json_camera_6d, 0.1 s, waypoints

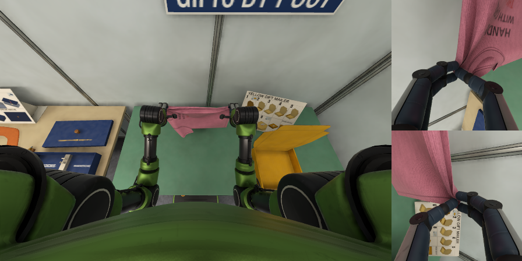R 205 -127 754, 0 -56 83, 0 -83 -56, 0, tips 0 -6 142, 12 7 144, -12 7 144. L -177 -130 756, 1 -56 83, -1 83 56, 0, tips 0 5 142, 12 -5 144, -12 -5 144. Base. Head 0 62. Camera 993, 0 -47 -88
{"right": {"position": [0.205, -0.127, 0.754], "rotation": [-1.000, -0.006, 0.002, 0.004, -0.829, -0.559], "gripper": 0.000, "thumb": [0.000, -0.006, 0.142], "index": [0.012, 0.007, 0.144], "middle": [-0.012, 0.007, 0.144]}, "left": {"position": [-0.177, -0.130, 0.756], "rotation": [1.000, 0.009, -0.004, -0.005, 0.830, 0.557], "gripper": 0.000, "thumb": [0.000, 0.005, 0.142], "index": [0.012, -0.005, 0.144], "middle": [-0.012, -0.005, 0.144]}, "base": [0.000, 0.000, 0.000], "head": [-0.001, 1.081]}

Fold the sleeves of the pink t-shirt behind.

{"right": {"position": [0.205, -0.126, 0.755], "rotation": [-1.000, -0.006, 0.002, 0.004, -0.833, -0.553], "gripper": 0.000, "thumb": [0.000, 0.010, 0.133], "index": [0.012, -0.007, 0.137], "middle": [-0.012, -0.006, 0.138]}, "left": {"position": [-0.177, -0.130, 0.758], "rotation": [1.000, 0.009, -0.003, -0.005, 0.834, 0.552], "gripper": 0.000, "thumb": [0.000, -0.011, 0.133], "index": [0.012, 0.009, 0.137], "middle": [-0.012, 0.009, 0.137]}, "base": [0.000, 0.000, 0.000], "head": [0.009, 1.080]}
